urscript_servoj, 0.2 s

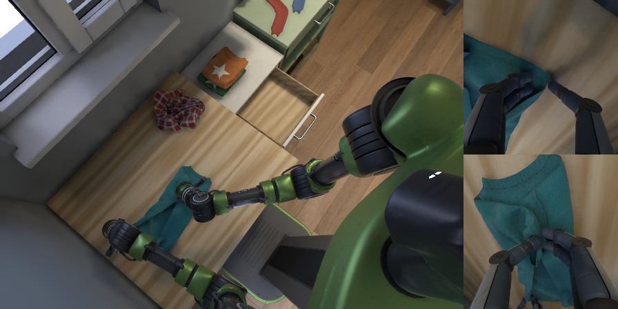R joints -50 -1 92 -42 -66 -114, 421 61 797, 14 0 -99, -98 10 -14, 0, tips 0 -4 141, 12 8 145, -12 8 145. L joints 9 -1 92 -8 -51 -168, 515 305 781, 0 0 -100, 95 32 0, 23, tips 0 20 144, 12 -20 146, -12 -20 146. Torso joints 674. Base. Camera 210 106 1918, 15 -24 -96, -79 -61 3
servoj([-0.8795, -0.0182, 1.6063, -0.7368, -1.1465, -1.9914]) # right
rq_move(255) # right
set_thumb([0.000, -0.004, 0.141]) # right
set_index([0.012, 0.008, 0.145]) # right
set_middle([-0.012, 0.008, 0.145]) # right
servoj([0.1647, -0.0259, 1.6021, -0.1382, -0.8837, -2.9266]) # left
rq_move(208) # left
set_thumb([0.000, 0.020, 0.144]) # left
set_index([0.012, -0.020, 0.146]) # left
set_middle([-0.012, -0.020, 0.146]) # left
set_torso([0.674])
set_base([0.000, 0.000, 0.0000])

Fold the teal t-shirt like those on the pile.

set_thumb([0.000, 0.011, 0.132]) # right
set_index([0.012, -0.007, 0.137]) # right
set_middle([-0.012, -0.007, 0.138]) # right
rq_move(252) # left
set_thumb([0.000, 0.007, 0.140]) # left
set_index([0.012, -0.010, 0.143]) # left
set_middle([-0.012, -0.009, 0.143]) # left
set_base([0.000, 0.000, -0.0001])
